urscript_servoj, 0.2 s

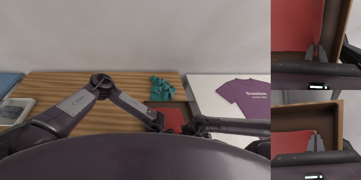R joints 63 75 -125 129 -52 -58 46, 195 -344 27, 10 -33 -94, -100 -5 -9, 4. L joints 69 -12 -119 99 -59 -31 108, 197 -135 28, 6 -18 -98, -100 -2 -5, 14. Torso joints 856. Base. Head 0 57. Camera 123 -3 713, 54 0 -84, 0 -100 0
servoj([1.1064, 1.3018, -2.1875, 2.2550, -0.9068, -1.0163, 0.7976]) # right
rq_move(245) # right
servoj([1.2008, -0.2130, -2.0771, 1.7225, -1.0298, -0.5375, 1.8809]) # left
rq_move(223) # left
set_torso([0.856])
set_base([0.000, 0.000, 0.0000])
set_head([0.0017, 1.0001])

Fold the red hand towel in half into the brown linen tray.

servoj([1.1036, 1.3049, -2.1827, 2.2519, -0.9037, -1.0083, 0.7898]) # right
rq_move(194) # right
servoj([1.2004, -0.2073, -2.0790, 1.7231, -1.0207, -0.5338, 1.8738]) # left
rq_move(194) # left
